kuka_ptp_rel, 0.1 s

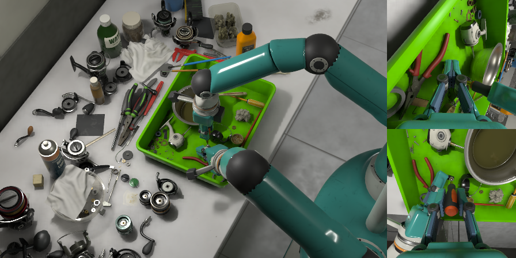R joints -19 55 74 -22 59 -156, 571 -38 103, 0 0 -100, 14 -99 0, 20. L joints -15 58 116 10 -38 -131, 572 -12 23, 68 -31 -66, 50 -46 73, 0. Torso joints 491. Camera 132 734 1658, 26 -42 -87, -87 -49 -3

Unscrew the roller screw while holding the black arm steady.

R: PTP_REL {A1 0.13, A2 -0.14, A3 0.06, A4 0.07, A5 0.08, A6 11.19}
R: GRIP(0.5)
